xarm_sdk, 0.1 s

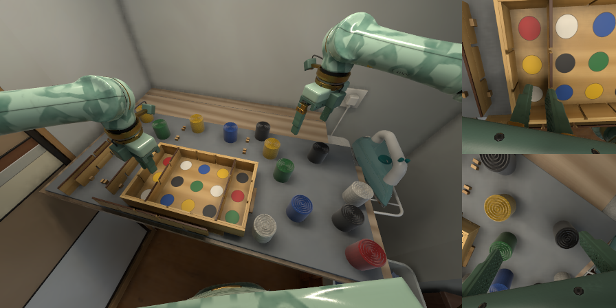R 505 -275 168, -1 1 -100, 43 -90 -1, 110. L 433 195 108, 0 -1 -100, -58 -81 1, 20. Base. Camera 132 -7 491, 64 -6 -76, -9 -100 0
right.set_servo_cartesian([504.9, -274.6, 167.6, -179.5, 0.1, 25.2])
right.set_gripper_position(850)
left.set_servo_cartesian([432.9, 195.1, 107.7, 179.7, -0.2, -35.6])
left.set_gripper_position(151)
base.move(0.0, 0.0, 0.0)

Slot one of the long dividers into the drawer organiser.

right.set_servo_cartesian([504.7, -274.6, 167.7, -179.6, 0.1, 25.2])
left.set_servo_cartesian([424.0, 211.9, 111.3, 180.1, 0.1, -45.1])
left.set_gripper_position(182)
